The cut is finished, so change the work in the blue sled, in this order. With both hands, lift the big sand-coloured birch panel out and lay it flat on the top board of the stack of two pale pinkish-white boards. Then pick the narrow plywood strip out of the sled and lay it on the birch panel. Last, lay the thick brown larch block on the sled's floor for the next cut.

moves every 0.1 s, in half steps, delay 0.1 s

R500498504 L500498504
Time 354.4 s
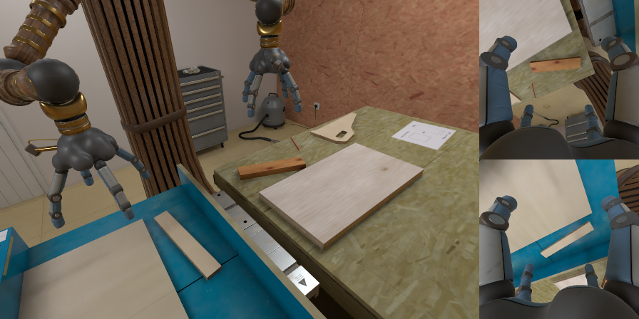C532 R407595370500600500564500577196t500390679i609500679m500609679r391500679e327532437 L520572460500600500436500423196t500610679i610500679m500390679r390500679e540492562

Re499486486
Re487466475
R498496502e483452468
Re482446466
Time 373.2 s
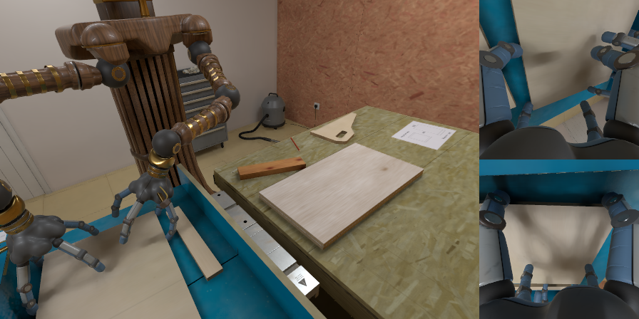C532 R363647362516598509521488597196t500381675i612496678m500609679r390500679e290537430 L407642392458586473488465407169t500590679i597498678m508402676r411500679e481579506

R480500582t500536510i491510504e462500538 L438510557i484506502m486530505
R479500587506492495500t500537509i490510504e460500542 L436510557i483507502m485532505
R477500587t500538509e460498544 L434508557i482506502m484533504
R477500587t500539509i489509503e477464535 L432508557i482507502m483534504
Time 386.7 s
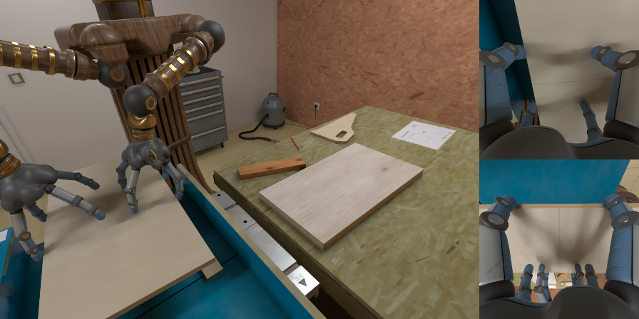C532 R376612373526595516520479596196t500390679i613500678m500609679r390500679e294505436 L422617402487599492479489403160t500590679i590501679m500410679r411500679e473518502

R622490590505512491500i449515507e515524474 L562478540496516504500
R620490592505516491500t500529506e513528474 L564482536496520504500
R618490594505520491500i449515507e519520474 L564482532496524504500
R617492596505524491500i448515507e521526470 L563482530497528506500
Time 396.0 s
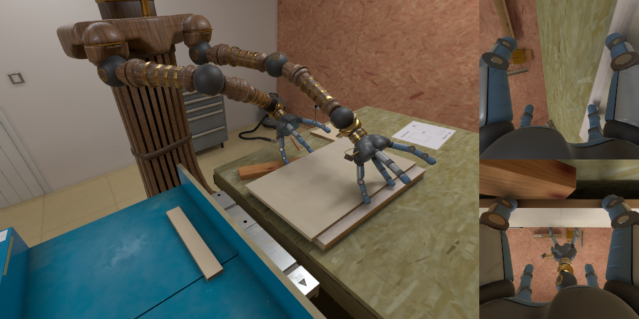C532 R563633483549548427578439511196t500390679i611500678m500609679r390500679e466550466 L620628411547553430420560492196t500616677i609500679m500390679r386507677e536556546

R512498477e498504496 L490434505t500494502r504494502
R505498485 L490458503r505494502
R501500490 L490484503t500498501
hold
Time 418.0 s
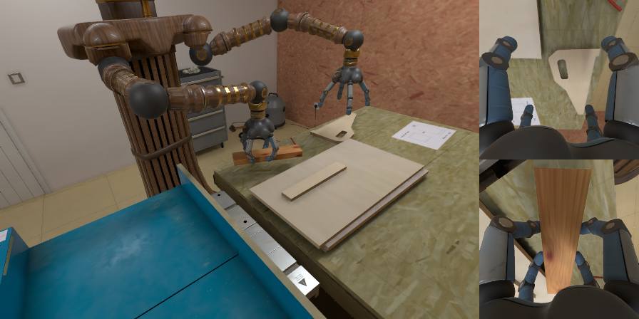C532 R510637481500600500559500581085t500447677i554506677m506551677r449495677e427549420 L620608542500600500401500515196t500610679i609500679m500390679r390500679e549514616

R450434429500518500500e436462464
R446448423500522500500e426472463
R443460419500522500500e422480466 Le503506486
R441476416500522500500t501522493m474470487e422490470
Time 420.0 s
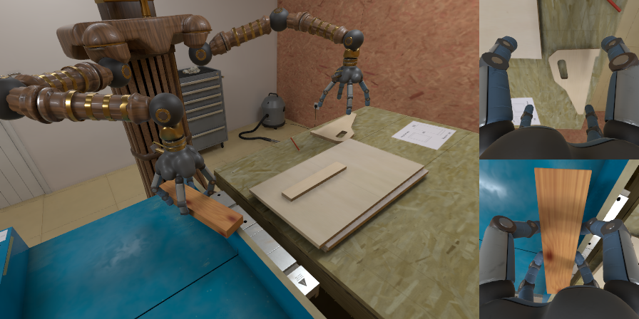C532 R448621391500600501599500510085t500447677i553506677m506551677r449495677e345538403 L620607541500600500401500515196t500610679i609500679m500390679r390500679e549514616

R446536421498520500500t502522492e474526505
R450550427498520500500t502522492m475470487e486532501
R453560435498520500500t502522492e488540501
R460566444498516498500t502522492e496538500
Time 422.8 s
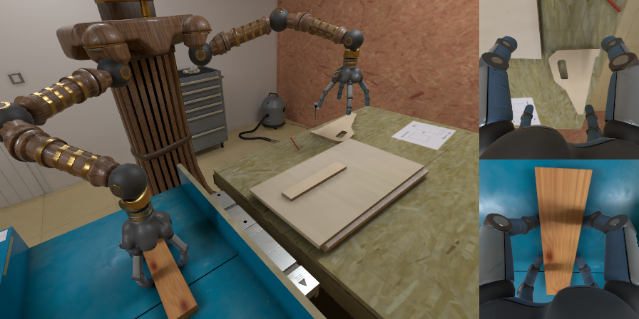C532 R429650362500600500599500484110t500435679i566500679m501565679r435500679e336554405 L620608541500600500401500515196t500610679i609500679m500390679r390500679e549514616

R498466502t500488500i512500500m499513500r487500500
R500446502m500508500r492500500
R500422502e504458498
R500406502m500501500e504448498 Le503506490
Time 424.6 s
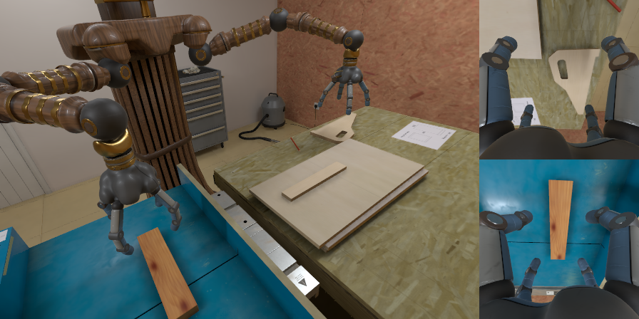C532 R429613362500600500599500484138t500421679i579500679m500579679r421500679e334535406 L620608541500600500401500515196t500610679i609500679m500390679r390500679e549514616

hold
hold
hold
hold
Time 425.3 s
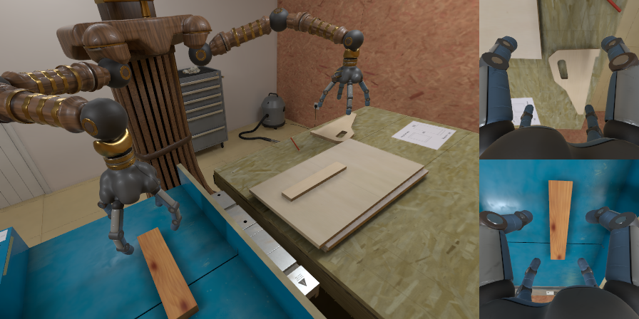C532 R429613363500600500599500484138t500421679i579500679m500579679r421500679e334535406 L620608541500600500401500515196t500610679i609500679m500390679r390500679e549514616

done
